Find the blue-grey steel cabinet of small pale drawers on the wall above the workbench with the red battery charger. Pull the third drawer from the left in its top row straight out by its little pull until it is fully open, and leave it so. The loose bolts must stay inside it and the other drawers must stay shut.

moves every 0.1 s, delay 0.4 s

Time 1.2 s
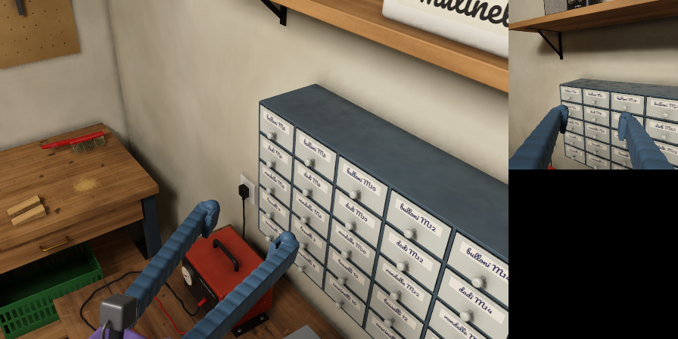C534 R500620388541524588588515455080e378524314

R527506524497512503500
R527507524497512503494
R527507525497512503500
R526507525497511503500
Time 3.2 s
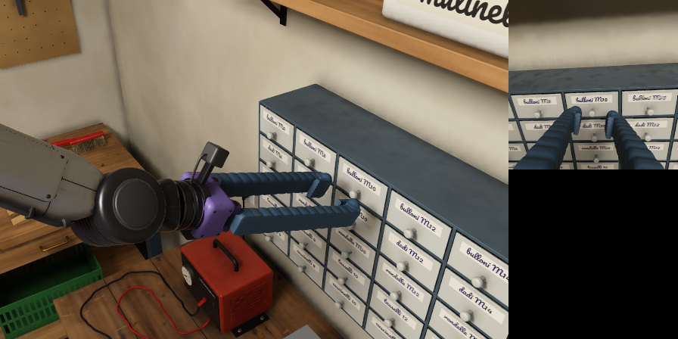C534 R533630419570541558557517420046e379524321

R509506509
R514510513
R515511514500501500494
R514509513
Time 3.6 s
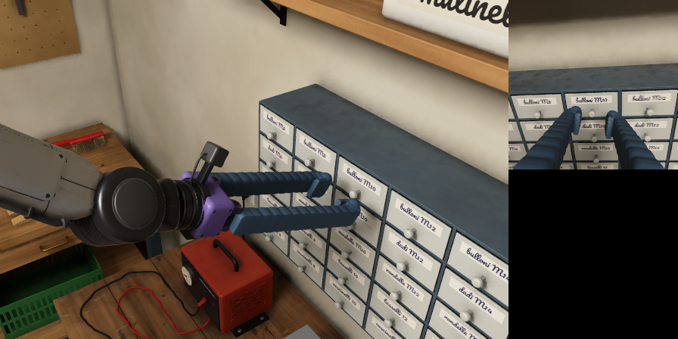C534 R533630419570541558557517420046e380524322

R511506511500500500495
R508505507
R506503504500500500496
R504501503
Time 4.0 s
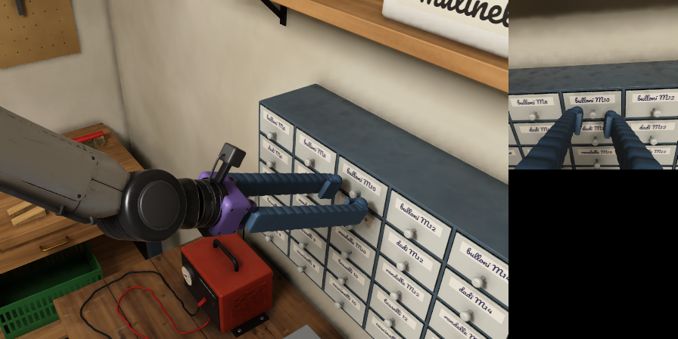C534 R539634425570542558556517419040e386525325

R502500502
hold
hold
hold
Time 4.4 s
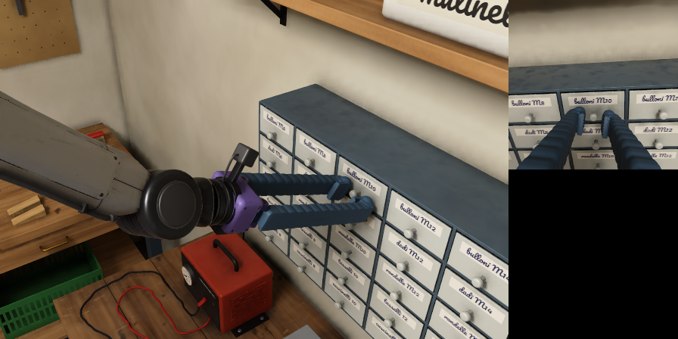C534 R542637428570542558556517419031e392526328

R501499501500500500490
R501499501500500500490
R501499501500500500490
R502500501500500500478
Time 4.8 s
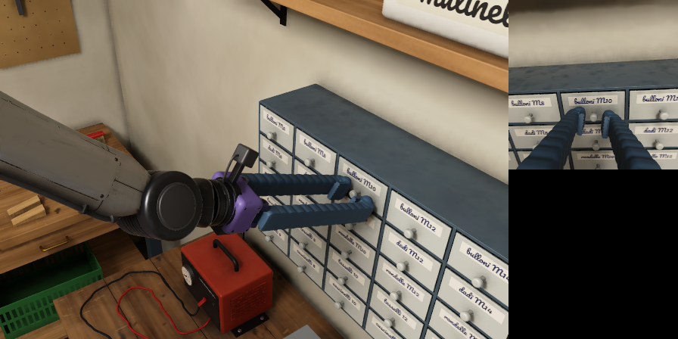C534 R542637428570542558556517419031e393526329

hold
hold
hold
hold
